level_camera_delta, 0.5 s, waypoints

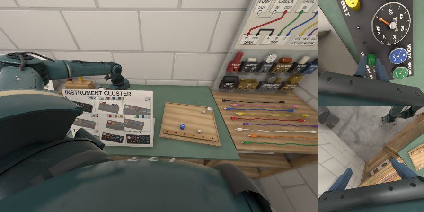R 553 134 -81, 0 100 0, -86 0 52, 110. L -228 487 517, 0 100 -1, 65 0 76, 24. Base. Head 31 47. Camera 579, 0 73 68, 100 0 0

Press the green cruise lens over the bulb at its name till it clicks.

R500500500 L500518500500500500477 B500500500 E499500
